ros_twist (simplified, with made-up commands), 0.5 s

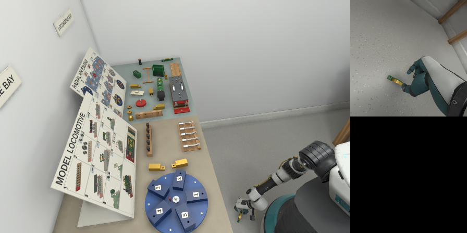R 266 -334 83, -5 7 -100, 62 -78 -9, 19, tips 15 23 124, 16 70 125, 6 44 75, -10 40 66, -21 39 60. Base. Camera 807 68 1553, -23 -70 -67, -92 38 -8

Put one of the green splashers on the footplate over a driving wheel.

twist: {linear: {x: -0.005, y: 0.002, z: -0.061}, angular: {x: 0.00, y: 0.02, z: 0.00}}
gripper: {position: 0.019}
thumb: {thumb_x: 0.000, thumb_y: 0.000, thumb_z: 0.000}
index: {index_x: 0.000, index_y: 0.000, index_z: 0.000}
middle: {middle_x: 0.000, middle_y: 0.000, middle_z: 0.000}
ring: {ring_x: 0.000, ring_y: 0.000, ring_z: 0.000}
little: {little_x: 0.000, little_y: 0.000, little_z: 0.000}
cmd_vel: {linear: {x: 0.000, y: 0.000}, angular: {z: 0.000}}
